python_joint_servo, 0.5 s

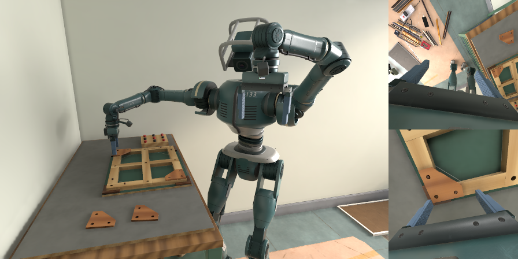R joints 68 91 -75 89 -90 83 -136, 362 -571 73, 0 0 -100, 72 69 0, 102. L joints 137 29 -124 68 -51 99 -150, 511 234 367, 0 0 -100, 0 -100 0, 110. Torso joints 383. Base. Camera 1181 438 529, -81 -52 -28, -53 85 -1
right.servo_j([1.184, 1.585, -1.306, 1.547, -1.566, 1.452, -2.374])
right.gripper.move(0.102)
left.servo_j([2.396, 0.510, -2.171, 1.191, -0.883, 1.727, -2.625])
left.gripper.move(0.110)
torso.move(0.383)
base.move(0.000, 0.000, 0.000)

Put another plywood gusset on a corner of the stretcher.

right.servo_j([1.369, 1.274, -1.370, 1.324, -1.630, 1.563, -2.126])
left.servo_j([2.396, 0.509, -2.171, 1.187, -0.883, 1.729, -2.626])
torso.move(0.382)
